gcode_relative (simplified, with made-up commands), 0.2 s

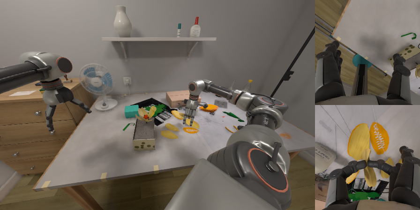R 375 -656 78, -3 6 -100, -34 94 7, 0, tips 0 -10 129, 23 81 143, 0 7 129, -23 81 143. L 668 -48 254, 0 0 -100, 0 -100 0, 126, tips 0 76 145, 23 -74 147, 0 -74 147, -23 -74 147. Base. Camera 113 -63 560, 60 -60 -53, -71 -71 0

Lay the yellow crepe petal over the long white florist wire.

T1 G91 G1 X-27.7 Y11.2 Z-4.3 A1.1 B0.3 C7.5 S0.0
T1 M100 (index) 0.0 -1.4 1.3
